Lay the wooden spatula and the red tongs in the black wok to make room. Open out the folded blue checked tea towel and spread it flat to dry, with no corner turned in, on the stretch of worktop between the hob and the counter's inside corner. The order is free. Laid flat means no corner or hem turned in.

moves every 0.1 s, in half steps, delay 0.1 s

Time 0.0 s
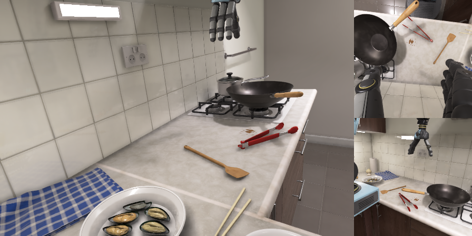C518 R546496479500600500447500415153t500408676i530590678m500590678r470590678e624387403

hold
Ri500503499r500503499
Ri500513494r500513494
Ri500520490r500520490
Ri500528483r500528483
Ri500522485r500522485
Ri500512491r500512491
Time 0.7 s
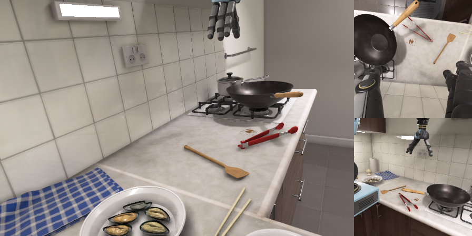C518 R546496479500600500447500415153t500407676i530615665m500590678r470615665e624387403

Ri500506495r500506495
Ri500503497r500503497
hold
R497508495t500504500m500497500
R492518486500502500500t500507500m500493500
R487532475500506500500t500510500m500490500
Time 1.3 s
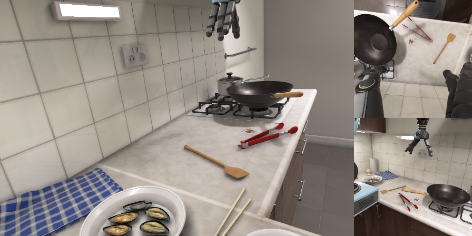C518 R546497478500600500447500415153t500408676i530621660m500589678r470621660e624387403

R480544467500508500500t500510500m500490500
R477556460500508500500t500510499m500490499
R475562457500508500500t500508499m500490499
R475564454500508500500t500507500m500490500
R475564452501510502500t500506500m500490500
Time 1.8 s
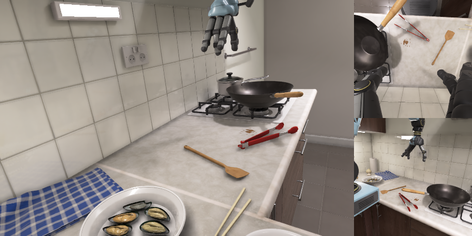C518 R541510469500600499441500419126t500423676i530621660m500573678r470621660e620388404

R473564453501510502500t500507500m500489500
R473564453500508500500t500507500m500488500
R473566453500508500500t500508500m500488500
R473566453501510502500t500508500m500488500
R475564452499510503500t500509499m500489497
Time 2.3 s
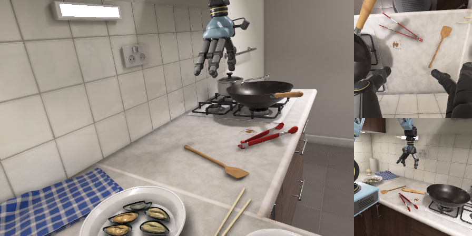C518 R534528457501600500434500424101t500432676i530621660m500556678r470621660e612391406

R475564452498508501500t500509500m500489492
R473564453500508500500t500509500m500489488
R473564453501510502500t500510500m500490485
R475564452501510502500t500509500m500490490
R475564454500508500500t500510496m500490495
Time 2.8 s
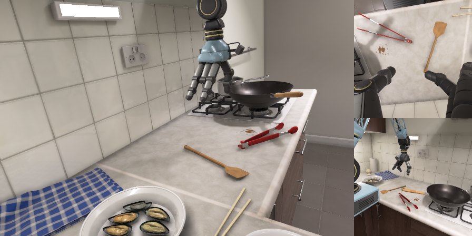C518 R526546444500600500428500431070t500444676i530621660m500537666r470621660e601395408

R473566453500508500500t500510491m500490499
R474566451499510503500t500511486m500494499
R475564452499510503500t500510485m500494499
R475564454500508500500t500510490m500495500
R475564457500508500500t500508495
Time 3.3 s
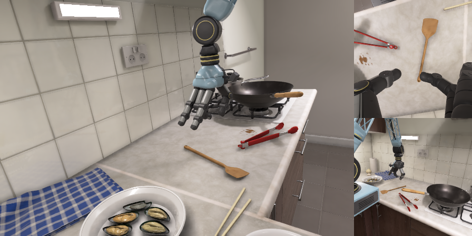C518 R519563431500600500422500438041t500461663i530621660m500525660r470621660e586403409

R477560460501508502500t500507499m500498500
R483556468501506502500t500506500
R487554475500504500500t500505501
R491550482t500501500m500499499
R495546491501502502500t500503499i500502498m500495498r500502498
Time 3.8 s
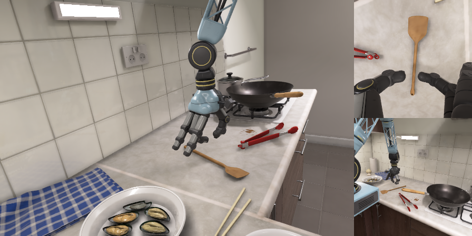C518 R514580421501600500418501443026t500472658i530621660m500521660r470621660e572412407

R499538498t500502500i500504497m500501500r500504497
R502532499t500501500m500499500
R500520500t500504499i500501499m500496499r500501499
R500508500t500503500i500502498m500501501r500502498
Rt500502500
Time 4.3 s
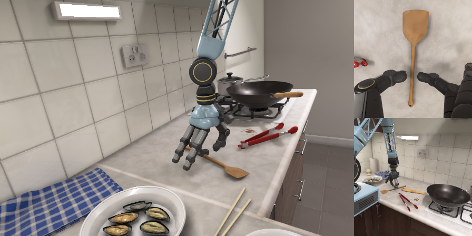C518 R513590420500600501417501444022t500474658i530623658m500519659r470623658e565418407

Rm500504501
hold
R500502500
R502506499498500501500
R502510499
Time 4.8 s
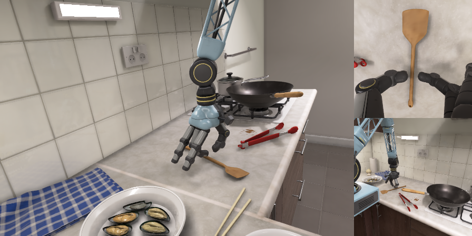C518 R513590420500600501417500444022t500476658i530625657m500522660r470625657e565418407

R502510499
R502510499
R502512499499500498500
R502512499
R502510499
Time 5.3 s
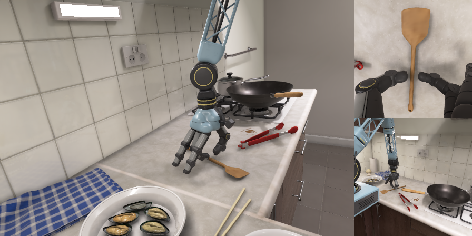C518 R513593420500600499417500444022t500476658i530625657m500522660r470625657e563420409

R502508499
R500510500
R498510501
R500510500
R502510499
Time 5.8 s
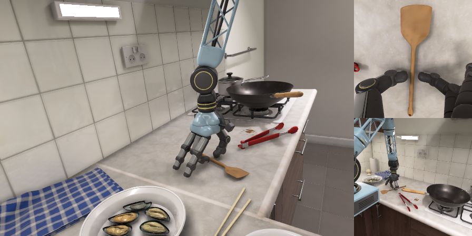C518 R513596420500600499417500444022t500476658i530625657m500522660r470625657e561422409

R502510499
R500510500
R500510500
R500500500
R500498500t500500501
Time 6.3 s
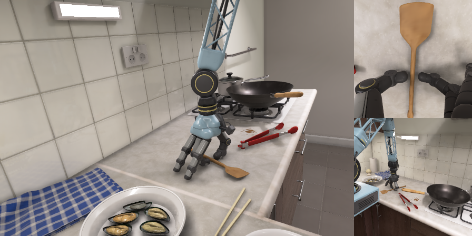C518 R514598419500600500417500444022t500476657i530625657m500522659r470625657e560423410

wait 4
Rt500502500m500499500
Rt500505500m500495500
hold
Rt500504500m500495500
Rt500503500m500495500
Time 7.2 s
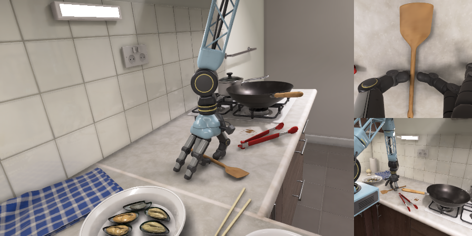C518 R514598419500600499417500444014t500480658i530625657m500518660r470625657e560423410

R500502500t500503500m500495500
Rt500503500m500495500
Rt500504500m500495500
Rt500499500m500499500
Rt500501499i500497503m500497498r500497503
Rt500502497i500493506m500494496r500493506
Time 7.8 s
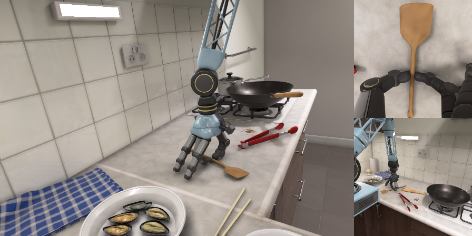C518 R513598419500600500417500444007t500483658i530625657m500512660r470625657e560423410

Rt500504497i500493506r500493506
Rt500505498i500492506m500493497r500492506
R501500502i500492506r500492506
hold
Ri500492506m500493497r500492506
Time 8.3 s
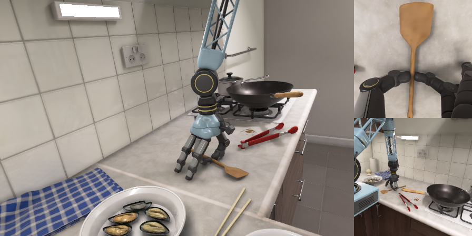C518 R513598419500600499417499444005t500484657i530618662m500511659r470619662e560423410

hold
R504500503
R504490503i500492506r500492506
R505476504
R506460508i500492505r500492505
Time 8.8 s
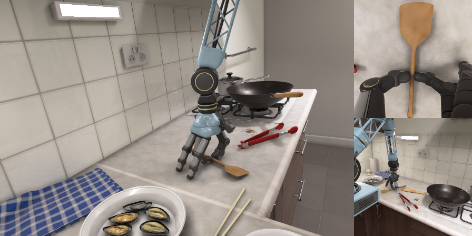C518 R513596419500600499417499444005t500484657i530612667m500511660r470612667e561422410

R507448510i500492505r500492505
R508448511i500493504r500493504
R507460510i500493504r500493504
R505478504
Ri500496502r500496502
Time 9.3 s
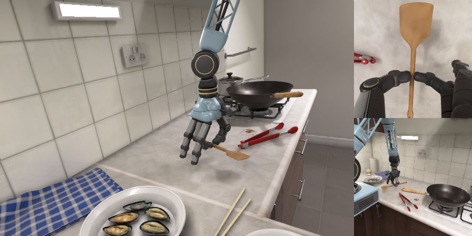C518 R515584422500600500417500444005t500484657i530602673m500511660r470602673e570414409

hold
Ri500498501r500497501
R501498502
R507484512501504502500i500498501r500497501
R516468526503508501500
R527450542504512500500
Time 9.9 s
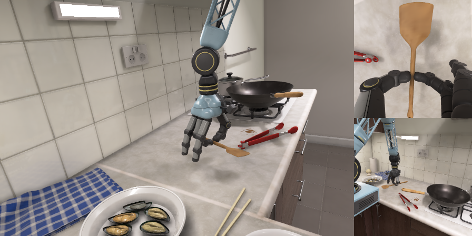C518 R516582424500600500416500446005t500484657i530598675m500511660r470596676e571413409

R534436555505516502500
R537428562507518501500
R538424563507518501500
R537424562507518501500
R538424563507518501500
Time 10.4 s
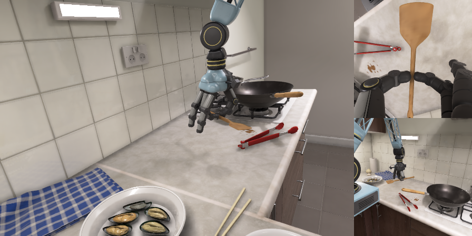C518 R526564439499600506409501459005t500484657i530597676m500511660r470596676e586402407

R542428566506520499500
R547436570506520499500
R551448575507520501500
R556460579509520500500
R560476579509520500500
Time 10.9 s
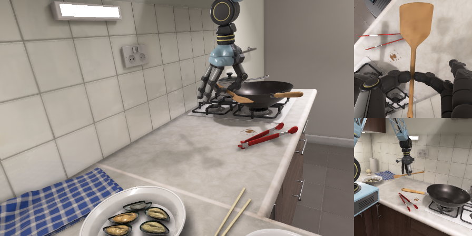C518 R538547458499599512403502477005t500484657i530597676m500511660r470596676e602394403

R564486581507518501500
R567492582507518501500
R567494582507520501500
R566494581509520500500
R567494582509518500500
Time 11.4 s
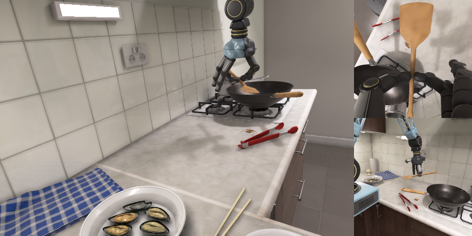C518 R556543481501598518400502496005t500484657i530597676m500511660r470596676e608392407

R567494582507518501500
R565494583507518501500
R564494581509518500500
R566494581509518500500
R566492581507520501500
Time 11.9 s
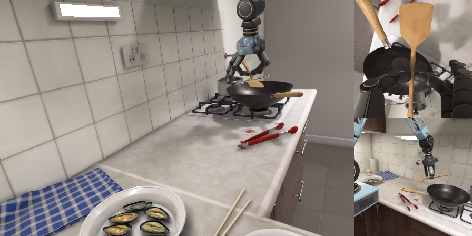C518 R574542503504597524401501513005t500484657i530597676m500511660r470596676e610393413

R567494582508520502500
R565494583508518502500
R565494583509518500500
R566496581509518500500
R565502579507520501500
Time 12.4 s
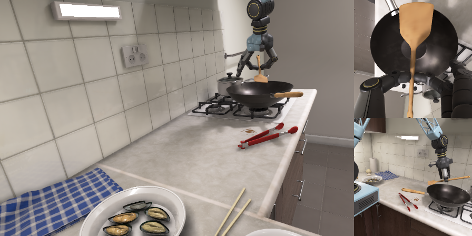C518 R590540524507595529404499529005t500484657i530597676m500511660r470596676e612397422

R558524571510522502500
R545552560510522502500e465538548
R525574534509520500500
R506584511507516501500
R499578498504508500500
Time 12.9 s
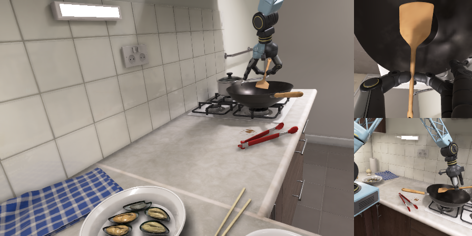C518 R604552541513593534413495548005t500484657i530597676m500511660r470596676e606405435

R499568498504504500500
R498554496
R498542496
R499522498
hold
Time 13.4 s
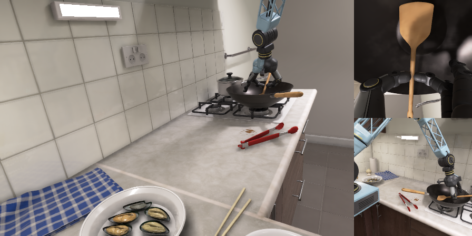C518 R604568541514593535414494551005t500484657i530597676m500511660r470596676e598414443

hold
hold
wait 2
R500502500
R500506500
R500510500
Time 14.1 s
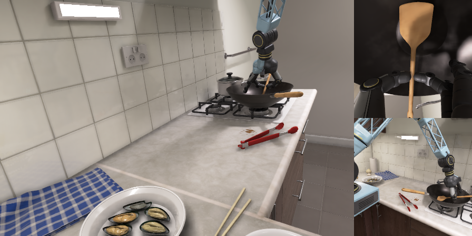C518 R604568541514592535414493551005t500484657i530597676m500511660r470596676e598414443

R500510500
R499510498
R500510500
R500510500
R500508500
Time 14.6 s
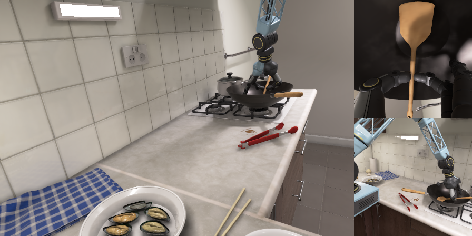C518 R604571541514592535414493551005t500484657i530597676m500511660r470596676e597416445

R500498500
Rt500504499i500499500m500492496r500499500
hold
hold
Ri500498500m500492495
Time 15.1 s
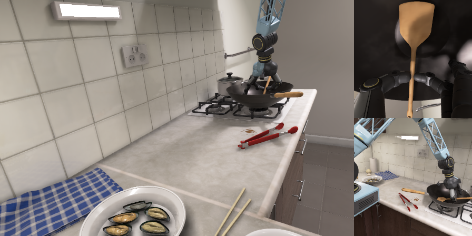C518 R604571541514592535414493551004t500484658i530596676m500511660r470595676e597416445

hold
R501500497t500503499i500499500m500494497
Rt500501499i500501500m500498499
Rt500499500i500502500m500501500
hold
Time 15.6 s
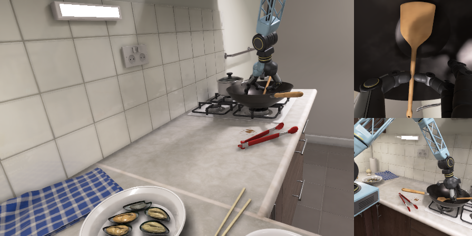C518 R604571541514592535414493551005t500484658i530595676m500512660r470595676e597416445

Rt500499500m500501500
Rt500498500
Rt500496500m500503500
Rt500493500i500509495m500508499r500510495
Ri500517490r500520489
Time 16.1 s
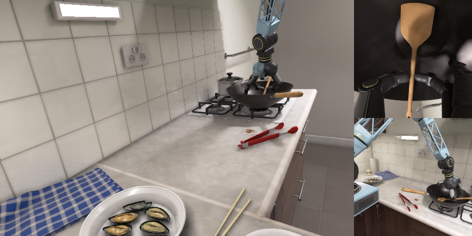C518 R604571541514592535414493551009t500481658i530596676m500514661r470595676e597416445

Rt500497500i500517490
Ri500516489m500502500r500515490
Ri500513490r500512491
Ri500510492r500510492
hold
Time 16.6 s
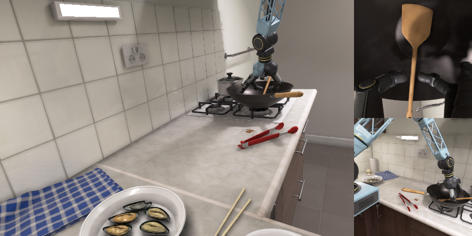C518 R604571541514592535414493551022t500476658i530618662m500521660r470618662e597416445

hold
R497484495i500501499
R495464487498500501500r500501499
R492442481488500504500
R491428482475500509500
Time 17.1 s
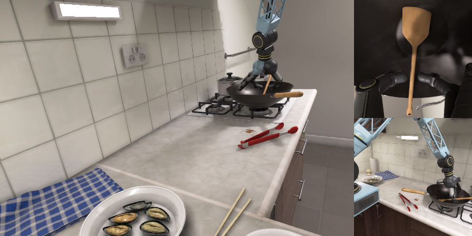C518 R604569540514593535414493551022t500476658i530624657m500521660r470624658e598414442

R492418486464500513500e578466497
R490414485458500515500e565478504
R485426485463498515500e553490510
R493448490471498513500
R498474496483500507500
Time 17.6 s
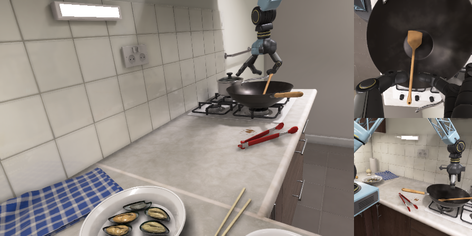C518 R600547534503600507414499551022t500476658i530625657m500521660r470624657e615406441

hold
R497498499
R502500499498500501500
hold
hold
